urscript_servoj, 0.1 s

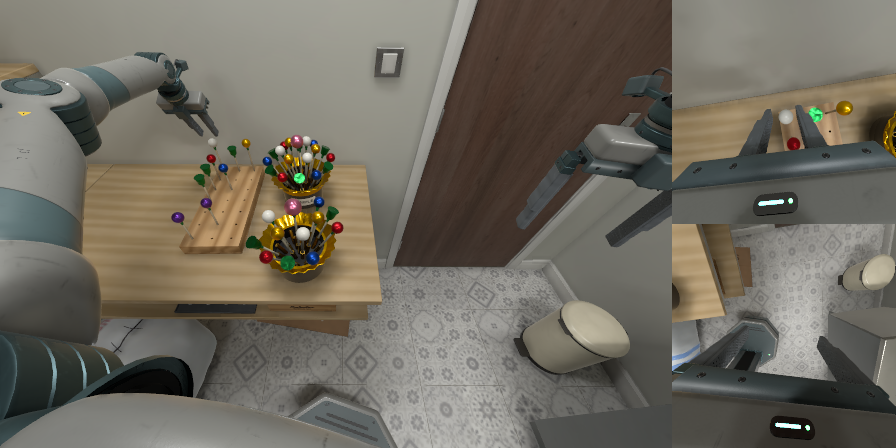R joints 123 53 -108 118 111 -89 62, 504 -280 326, 0 0 -100, 0 -100 0, 128. L joints 99 51 -113 40 105 -57 2, 799 692 208, 44 11 -89, 26 -97 0, 44. Torso joints 770. Base. Camera 132 23 644, 64 19 -75, 28 -96 0
servoj([2.1500, 0.9278, -1.8882, 2.0649, 1.9370, -1.5465, 1.0788]) # right
rq_move(0) # right
servoj([1.7225, 0.8902, -1.9706, 0.6912, 1.8376, -0.9928, 0.0313]) # left
rq_move(168) # left
set_torso([0.770])
set_base([0.000, 0.000, 0.0000])

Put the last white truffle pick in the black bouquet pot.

servoj([1.7110, 0.8887, -1.9735, 0.6898, 1.8436, -0.9807, 0.0300]) # left
set_base([0.000, 0.000, -0.0003])
